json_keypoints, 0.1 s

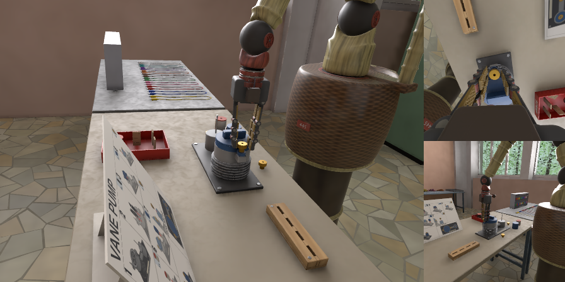R 557 75 154, 1 0 -100, 89 -45 0, 34. Base. Camera 1084 655 515, -53 -73 -43, -83 56 7
{"arm": {"points": [556.2, 74.2, 274.4, 532.7, 86.7, 154.3, 581.0, 62.3, 154.5]}, "base": [0.0, 0.0, 0.000]}

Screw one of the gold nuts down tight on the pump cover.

{"arm": {"points": [555.5, 74.6, 274.9, 529.4, 72.9, 154.7, 583.5, 75.5, 155.1]}, "base": [0.0, -0.2, 0.000]}
